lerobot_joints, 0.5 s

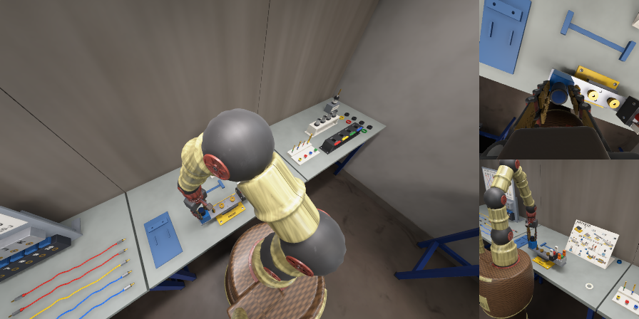R joints -21 -3 40 115 1 28 -5, 396 144 1020, -1 1 -100, 42 -91 -1, 40. Torso joints 337. Base. Camera 39 152 1822, 52 -35 -78, -55 -84 0
{"j1.pos": -20.9, "j2.pos": -2.7, "j3.pos": 39.9, "j4.pos": 114.7, "j5.pos": 1.4, "j6.pos": 28.0, "j7.pos": -5.0, "grip.pos": 31, "t1.pos": 336.8, "forward.pos": 0.0, "left.pos": 0.0, "turn_left.pos": 0.0}

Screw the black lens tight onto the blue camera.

{"j1.pos": -21.0, "j2.pos": -2.6, "j3.pos": 39.9, "j4.pos": 114.6, "j5.pos": 1.3, "j6.pos": 28.1, "j7.pos": -13.2, "grip.pos": 21, "t1.pos": 336.8, "forward.pos": 0.0, "left.pos": 0.0, "turn_left.pos": 0.0}
